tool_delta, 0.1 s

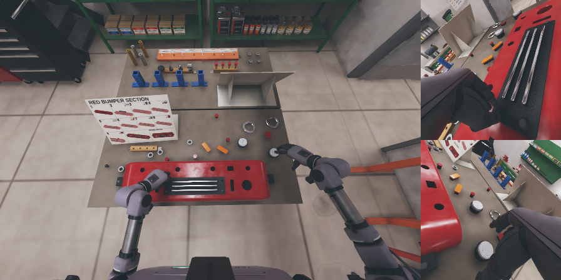R 390 733 175, -1 100 3, -57 -3 82, 96, tips 15 -12 123, 26 105 124, 5 106 125, -16 106 122, -40 102 103. L -235 788 72, 1 100 2, -63 3 -78, 10, tips 15 -33 125, 21 -58 125, 5 -58 125, -11 -40 65, -27 -38 59. Base. Head 0 69. Camera 875, 0 93 36, 100 0 0

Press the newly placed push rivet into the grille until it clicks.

R500500500t500500500i500500500m500500500r500500500 L500499500500500500496t500498499i500502500m500502499r500500500l500500500 B500500500
